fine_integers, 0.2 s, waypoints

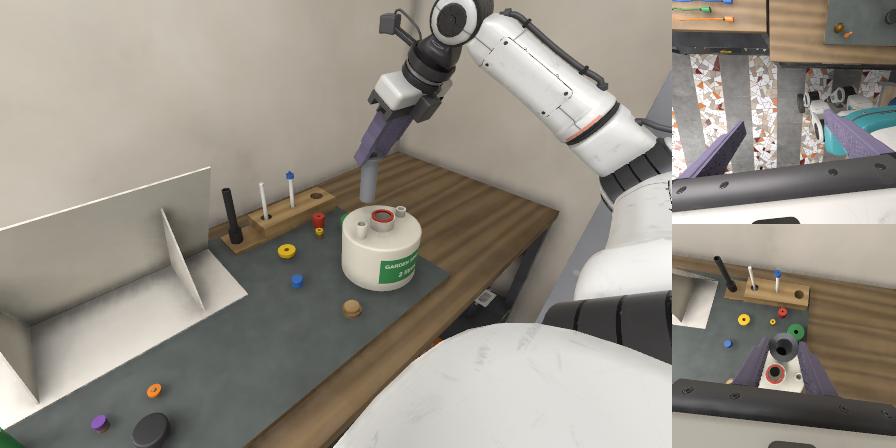R 431 -563 262, 50 -9 -86, -18 -98 0, 46. L 230 340 371, 0 0 -100, 0 -100 0, 128. Base. Head -51 35. Camera 125 -69 503, 51 -64 -57, -78 -62 0
43098,-56285,26225,29683,-2666,8194,4622,23002,34013,37125,31409,34,5,12800,0,0,0,-8986,6108

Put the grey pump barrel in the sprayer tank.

40321,-55217,26812,29918,-1956,8063,4316,23000,33993,37138,31410,30,16,12800,-1,0,-1,-8992,6107
